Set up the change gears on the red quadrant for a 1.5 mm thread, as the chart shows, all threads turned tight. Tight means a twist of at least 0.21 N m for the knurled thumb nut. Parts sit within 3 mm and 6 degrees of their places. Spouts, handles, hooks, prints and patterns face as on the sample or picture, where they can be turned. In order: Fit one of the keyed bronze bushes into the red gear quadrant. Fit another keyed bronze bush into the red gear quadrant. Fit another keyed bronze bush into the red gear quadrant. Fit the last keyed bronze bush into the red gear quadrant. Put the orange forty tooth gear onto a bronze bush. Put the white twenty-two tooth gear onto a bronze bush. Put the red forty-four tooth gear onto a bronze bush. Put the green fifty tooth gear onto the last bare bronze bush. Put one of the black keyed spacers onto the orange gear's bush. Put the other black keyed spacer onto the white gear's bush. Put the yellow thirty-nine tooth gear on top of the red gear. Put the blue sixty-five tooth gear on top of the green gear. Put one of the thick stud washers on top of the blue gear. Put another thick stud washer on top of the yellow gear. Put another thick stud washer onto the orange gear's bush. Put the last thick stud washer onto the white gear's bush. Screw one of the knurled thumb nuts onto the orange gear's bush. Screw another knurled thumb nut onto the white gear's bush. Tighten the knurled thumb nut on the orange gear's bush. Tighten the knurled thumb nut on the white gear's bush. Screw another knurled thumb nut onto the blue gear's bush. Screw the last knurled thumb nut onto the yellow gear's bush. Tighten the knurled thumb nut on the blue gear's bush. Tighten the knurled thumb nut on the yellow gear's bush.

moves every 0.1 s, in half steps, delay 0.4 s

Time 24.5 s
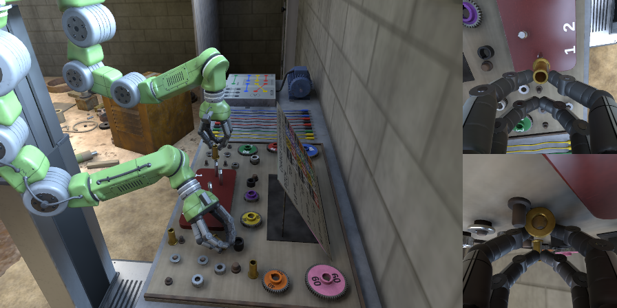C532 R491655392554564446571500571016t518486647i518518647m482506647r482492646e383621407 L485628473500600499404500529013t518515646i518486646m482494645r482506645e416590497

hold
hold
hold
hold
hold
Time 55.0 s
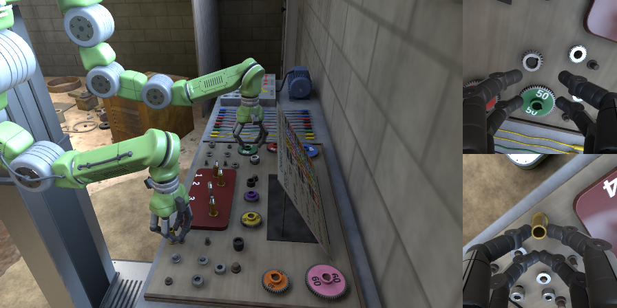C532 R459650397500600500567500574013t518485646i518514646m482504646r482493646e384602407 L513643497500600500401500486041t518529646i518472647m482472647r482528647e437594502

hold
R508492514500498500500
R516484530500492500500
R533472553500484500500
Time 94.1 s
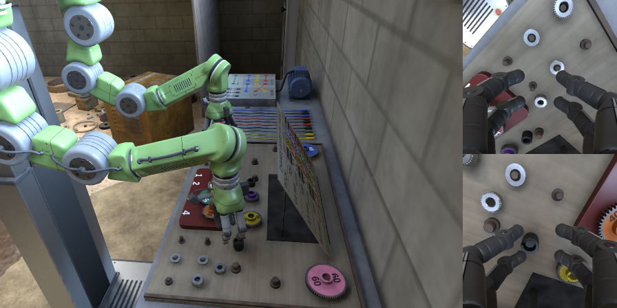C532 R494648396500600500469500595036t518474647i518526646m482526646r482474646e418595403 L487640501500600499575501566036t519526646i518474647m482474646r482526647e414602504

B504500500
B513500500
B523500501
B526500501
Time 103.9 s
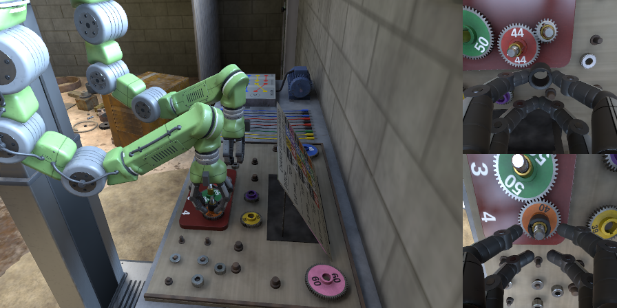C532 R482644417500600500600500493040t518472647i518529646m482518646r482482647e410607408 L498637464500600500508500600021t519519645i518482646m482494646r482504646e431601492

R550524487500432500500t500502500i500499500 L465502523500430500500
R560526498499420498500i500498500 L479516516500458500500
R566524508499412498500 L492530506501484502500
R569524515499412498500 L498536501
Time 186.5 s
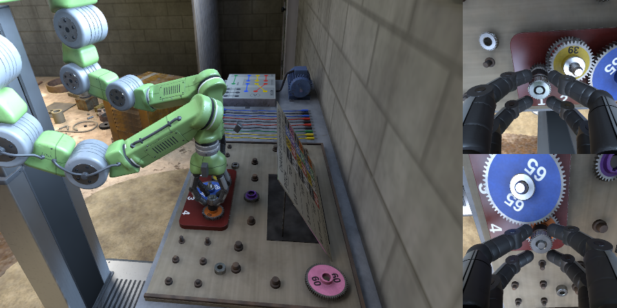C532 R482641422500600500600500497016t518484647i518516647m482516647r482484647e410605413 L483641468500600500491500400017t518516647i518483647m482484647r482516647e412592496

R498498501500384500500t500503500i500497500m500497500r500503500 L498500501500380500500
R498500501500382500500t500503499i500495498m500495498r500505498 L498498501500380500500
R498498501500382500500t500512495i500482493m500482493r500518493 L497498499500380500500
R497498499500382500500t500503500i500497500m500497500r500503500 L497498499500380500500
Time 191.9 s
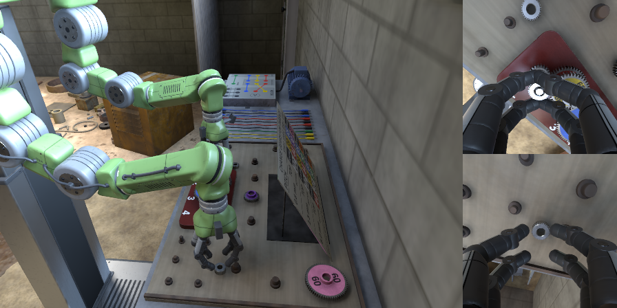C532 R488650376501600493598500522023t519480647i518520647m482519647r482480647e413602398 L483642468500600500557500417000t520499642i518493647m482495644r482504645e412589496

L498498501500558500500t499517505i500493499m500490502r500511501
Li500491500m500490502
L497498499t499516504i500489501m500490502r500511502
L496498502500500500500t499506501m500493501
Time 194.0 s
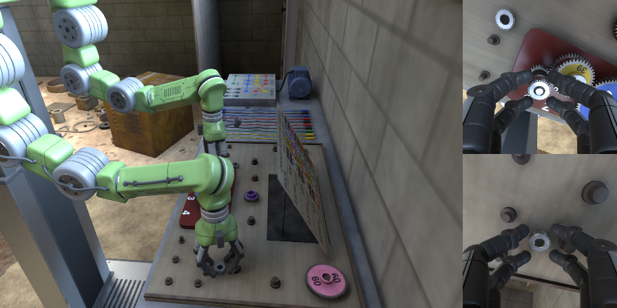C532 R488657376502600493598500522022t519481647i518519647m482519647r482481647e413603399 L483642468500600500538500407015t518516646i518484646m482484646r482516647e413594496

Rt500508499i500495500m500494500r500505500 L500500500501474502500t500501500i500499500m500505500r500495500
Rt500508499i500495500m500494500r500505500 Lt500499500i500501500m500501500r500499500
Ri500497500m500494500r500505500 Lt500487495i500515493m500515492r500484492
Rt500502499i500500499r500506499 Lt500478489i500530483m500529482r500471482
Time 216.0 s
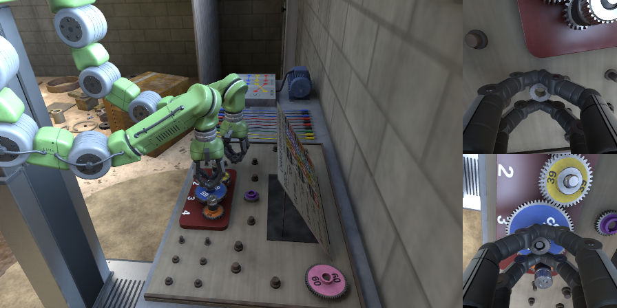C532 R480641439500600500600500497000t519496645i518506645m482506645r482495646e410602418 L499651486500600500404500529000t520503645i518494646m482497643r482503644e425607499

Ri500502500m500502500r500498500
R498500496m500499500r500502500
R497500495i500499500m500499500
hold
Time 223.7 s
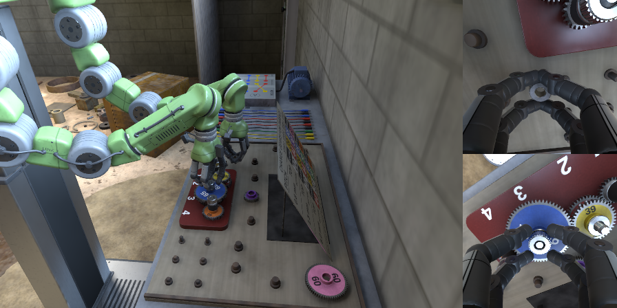C532 R480641439500600500547500588016t518484647i518516646m482516647r482484647e409602418 L499651487500600500404500529000t520503645i518494646m482497643r482503644e425608499

R497498499499382498500
R497500499499382498500
R498498501500382500500
R497498499500382500500
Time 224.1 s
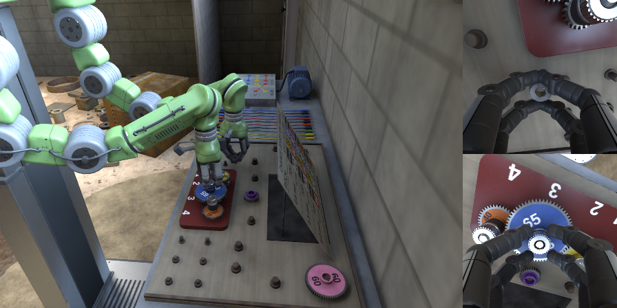C532 R480641439500600500461500592016t518484647i518516646m482516647r482484647e408598418 L499651487500600500404500529000t520503645i518494646m482497643r482503644e425608499

R497498499500382500500
R497498499500382500500
R497500499500382500500
R497500499500382500500
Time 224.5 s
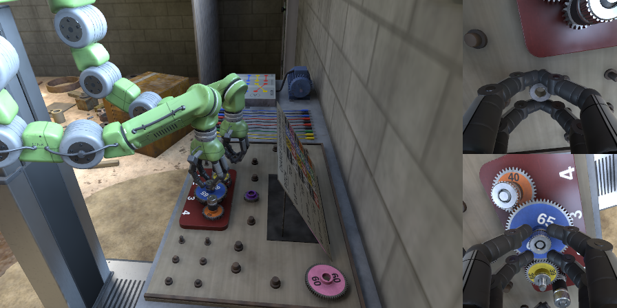C532 R480641439500600500408500539016t518484647i518516646m482516647r482484647e407594418 L499651487500600500404500529000t520503645i518494646m482497643r482503644e425608499

R498498501502382499500t500503500i500498500m500497500r500503500
R498498501502382499500t500505500i500495500m500495500r500505500
R499498498499382498500t500505500m500495500r500505500
R497498499499380498500t500505500i500495500m500495500r500505500e502498499
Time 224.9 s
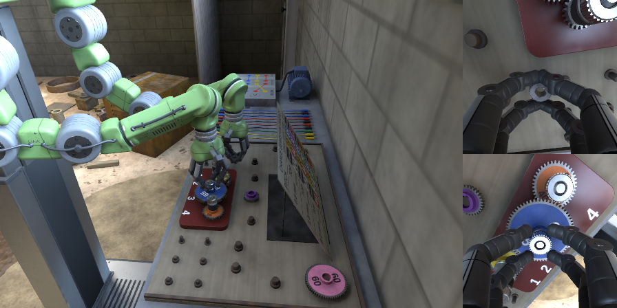C532 R480641439500600500416500445016t518484647i518516646m482516647r482484647e407590417 L499651487500600500404500529000t520503645i518494646m482497643r482503644e425608499

R497498499500396500500t500505500i500495500m500495500r500505500
R497500499500480500500t500505500i500495500m500501500r500506500
R499498498500568500500t500505500i500500499m500502500r500501500
R499498498500612500500t500511495i500484493m500483493r500516492
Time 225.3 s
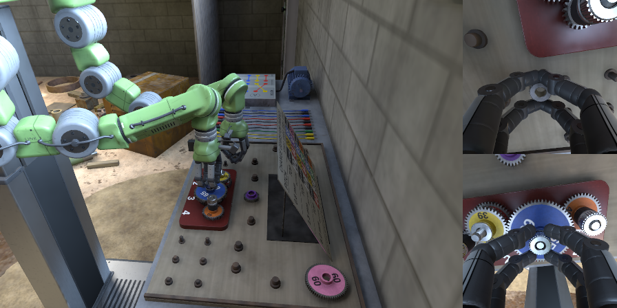C532 R480641439500600500489500401007t518489647i518512646m482512647r482488647e406586417 L499651487500600500404500529000t520503645i518494646m482497643r482504644e425608499

R499500498500620500500t500521488i500470483m500467482r500530482e504512500
R497498499500620500500t500527481i500461473m500459472r500539471
R497496499500622500500t499526483r500537473
R500496500500622500500i500464474m500464474
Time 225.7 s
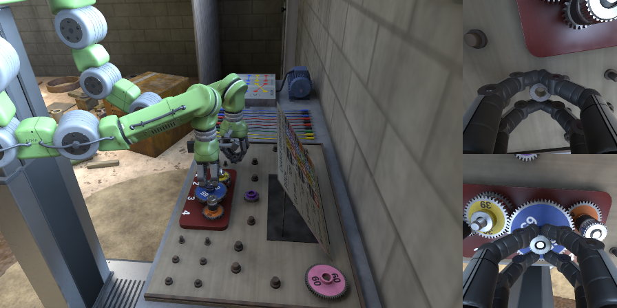C532 R480641439500600500485500401000t519493647i518509646m482511647r482492647e406588417 L499651487500600500404500529000t520503645i518494646m482497643r482504644e425608499

R500496500499620498500
R498496501499620498500
R498496501500622500500
R500496500500622500500
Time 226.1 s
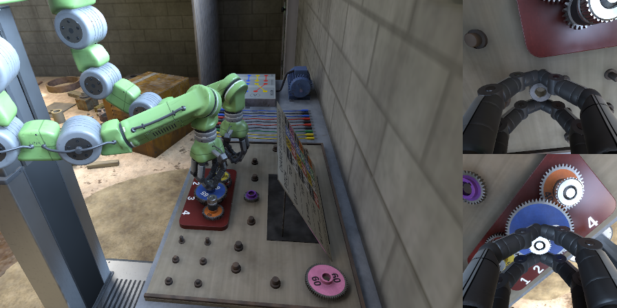C532 R480641439500600500413500450000t519496645i518506645m482505645r482495645e407591417 L499651487500600500404500529000t520503645i518494646m482497643r482504644e425608499

R500496500500620500500
R497496499500620500500
R497496499502622499500
R500496500500620500500
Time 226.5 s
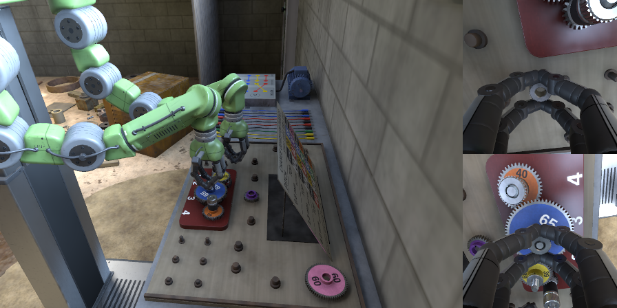C532 R480641439500600500407500536000t519496645i518506645m482505645r482495645e408596418 L499651487500600500404500529000t520503645i518494646m482497643r482504644e425608499

R498496501500620500500e505504502
R498496501500620500500
R498496501500622500500
R497496499500620500500
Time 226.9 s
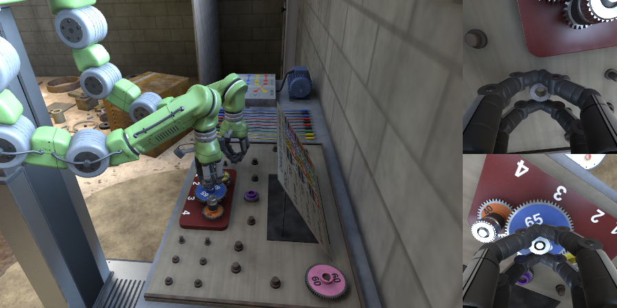C532 R480642439500600500470500595000t519496645i518506645m482505645r482495645e409601418 L499651487500600500404500529000t520503645i518494646m482497643r482504644e425608499

R498496501500620500500
R498496501500620500500
R497496499500620500500t499524484i500465475m500465475r500536474
R498496501500620500500t499517489i500474483m500475484r500525483
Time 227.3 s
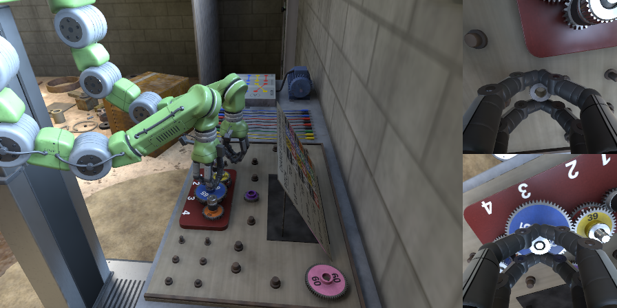C532 R480642439500600500556500583000t519496645i518506645m482505645r482495645e410603418 L499651487500600500404500529000t520503645i518494646m482497643r482504645e425608499

R498496501499612498500t499501497i500493495m500495496r500506495
R498496501499572498500t499490501i500508501m500511502r500490501
Rt499489501i500510502m500513502r500488502
R498496501502504499500t499490502i500511502m500514502r500487502
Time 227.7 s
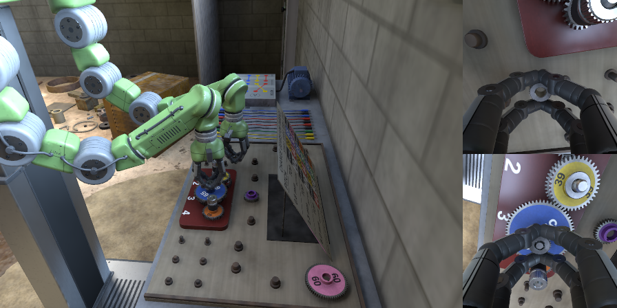C532 R480642438499600500600501509000t519496645i518506645m482504645r482496645e411606419 L499651487500600500404500529000t520503645i518494646m482497643r482504645e425608499

Rt499493501m500508501r500489502
R496498500t500498500i500503500m500502500r500495500
Rt500501500m500499500r500501500e495470498
R497500499i500499500
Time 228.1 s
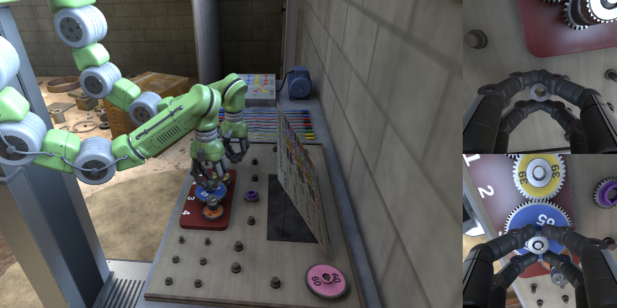C532 R481641438500600500594500467010t519486646i518512646m482513646r482488646e411607419 L499651487500600500404500529000t520503645i518494646m482497643r482504645e425608499

hold
Rm500499500
Rr500501500
hold
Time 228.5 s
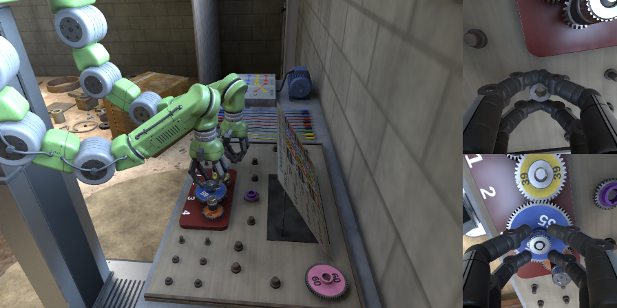C532 R480641439500600500594500467017t518483647i518517646m482517646r482482647e411607419 L499651487500600500404500529000t520503645i518494646m482497643r482504645e425608499

R497498499
hold
R496498497
Re495470498
R497498499
hold
R497498499500474500500
R497498499498426501500
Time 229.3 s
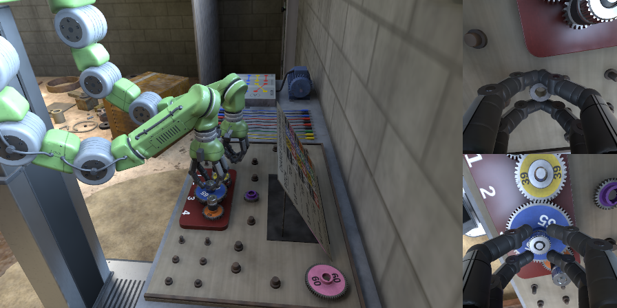C532 R480641439500600500594500467015t518484647i518516646m482516646r482484647e411607419 L499651487500600500404500529000t520503645i518494646m482497643r482504645e425608499

R497500499498392501500
R497498499500380500500
R497498499502378499500
R497498499500380500500
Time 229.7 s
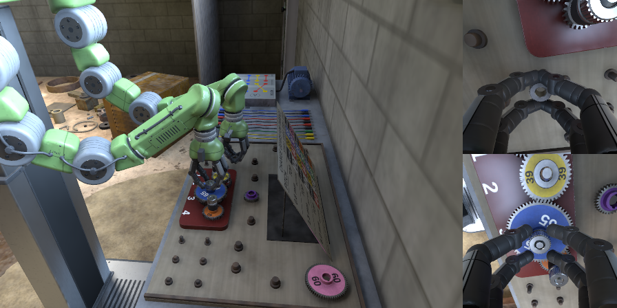C532 R480641438500600500598500481015t518484647i518516646m482516646r482484647e411607419 L499651487500600500404500529000t520503645i518494646m482497643r482504645e425608499

R497500499500380500500
R497498499500380500500
R497500499500380500500
R498498501500380500500
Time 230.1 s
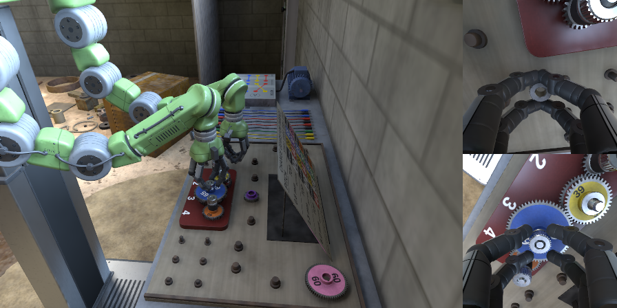C532 R480641438500600500577500564015t518484647i518516646m482516646r482484647e410603418 L499651487500600500404500529000t520503645i518494646m482497643r482504645e425608499

R497498499500380500500
R497498499499380498500
R497500499500380500500
R498498501500380500500
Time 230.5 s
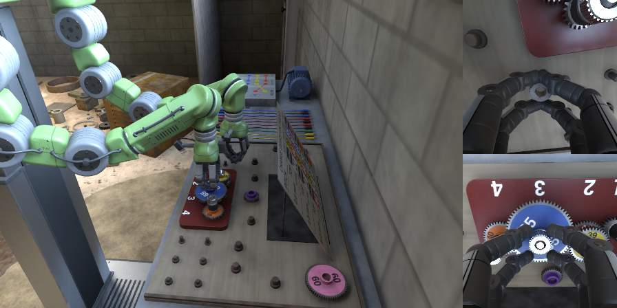C532 R480641438500600500499500600015t518484647i518516646m482516646r482484647e408600418 L499651487500600500404500529000t520503645i518494646m482497643r482504645e425608499

R497498499500380500500
R497498499500380500500
R497498499502380499500
R497500499502380499500
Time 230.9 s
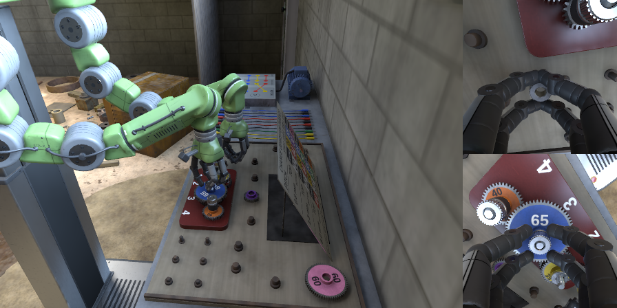C532 R480641439500600500421500562015t518484647i518516646m482516646r482484647e408596418 L499651487500600500404500529000t520503645i518494646m482497643r482504645e425608499

R497498499499380498500
R498498501499380498500
R497498499500380500500t500505500i500495500m500495500r500505500
R497498499500380500500
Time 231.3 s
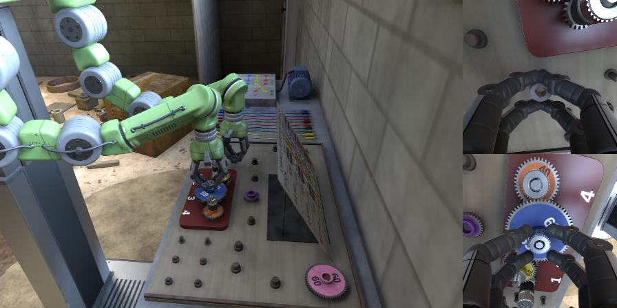C532 R480641439500600500403500478015t518484647i518516646m482516646r482484647e407592417 L499651487500600500404500529000t520503645i518494646m482497643r482504645e425608499

R499498498500380500500t500505500r500505500e503498501
R498500501500380500500t500501500i500495500m500495500r500505500
R497500499500432500500t500499500i500495500m500495500r500505500
R497498499500528500500i500495500m500495500r500506500
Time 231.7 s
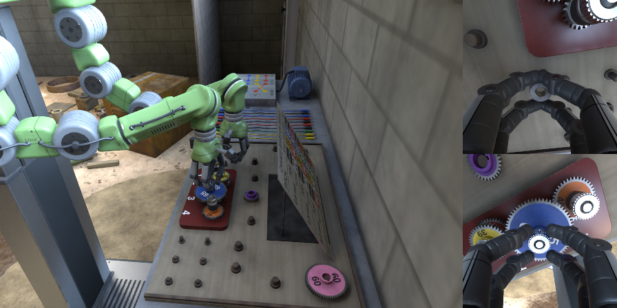C532 R480641438500600500456500410011t518487647i518514647m482514647r482486647e406588417 L499651487500600500404500529000t520503645i518494646m482497643r482504645e425608499

R497498499502596499500t500506498i500493497m500493497r500508497
R498498501502618499500t500517492i500479488m500479488r500522487
R497498499500620500500t500527485i500466477m500466477r500534476
R497498499500622500500t500527484i500464474m500464474r500536473
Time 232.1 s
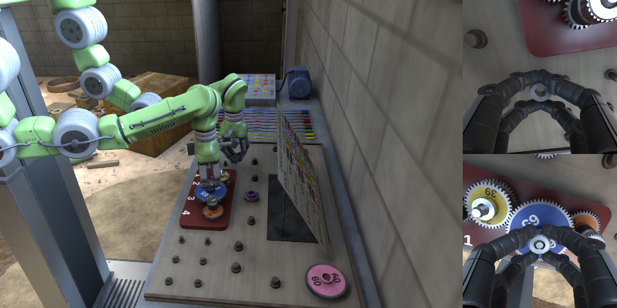C532 R480641438500600500515500401005t518488647i518509647m482509647r482490647e406586417 L499651487500600500404500529000t520503645i518494646m482497643r482504645e425608499

R498496501500622500500t499524485i500466475r500535474
R498494501500620500500i500467476
R500496500500620500500
R500496500500620500500
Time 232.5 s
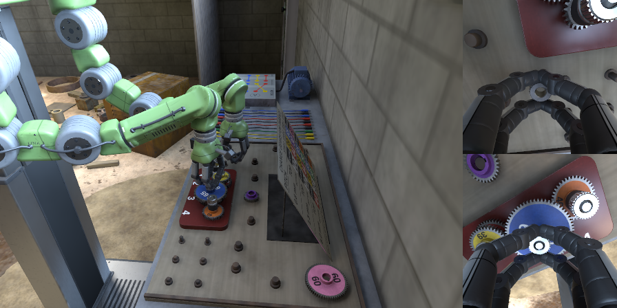C532 R480642438500600500435500424000t519495645i518505645m482505645r482495645e406591417 L499651487500600500404500529000t520503645i518494646m482497643r482504645e425608499

R499494498500622500500t499521487
R499496498500622500500
R499496498500620500500
R499496498500620500500e508506502
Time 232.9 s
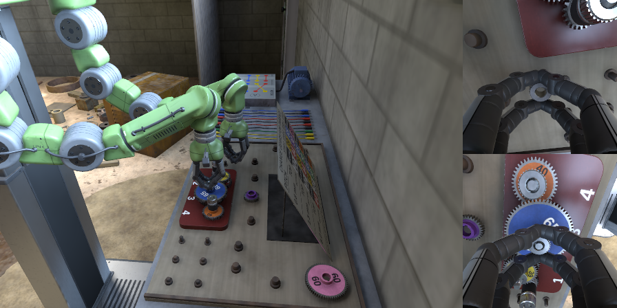C532 R480642439500600501400500503000t520498643i518504645m482505645r482495645e407596418 L499651487500600500404500529000t520503645i518494646m482497643r482504645e425608499

R499496498500620500500
R496496497500622500500i500465474
R496496497500620500500e507506501
R496496497500620500500r500536474e504496500
